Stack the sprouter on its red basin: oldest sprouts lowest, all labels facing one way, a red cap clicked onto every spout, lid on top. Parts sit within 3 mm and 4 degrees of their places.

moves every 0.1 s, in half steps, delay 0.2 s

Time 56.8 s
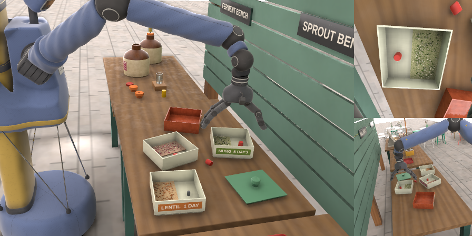C526 R559649546500600500400500502153t500386661i515616662m485616662e447540550

Rt500499499
R496498501t500506505i500495502m500495502
R498510500t500512510i500487508m500487508
R498526500t500513511i500488508m500487509
R498546500t500512509i500489508m500488509
R498554500t500505504m500495504
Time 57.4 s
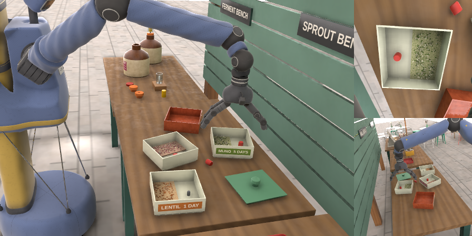C526 R559650546500600500400500502153t500387662i515613663m485612663e447541550

R496546501t500505503i500494504m500494504
R496528501t500501501i500499501m500499501
R497508503t500508504i500494503m500493503
R498500502t500501501i500497502m500498501
R498496502t500507503i500493503m500494503
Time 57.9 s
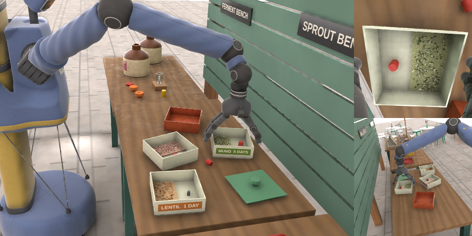C526 R559662546499600500400499502153t500399671i515601672m485601672e449546547

Rt500498499i500500501m500501500
Rt500502501i500498501m500499501
Rt500501501i500497502m500497502
Rt500503502i500495503
Rt500503502m500496502
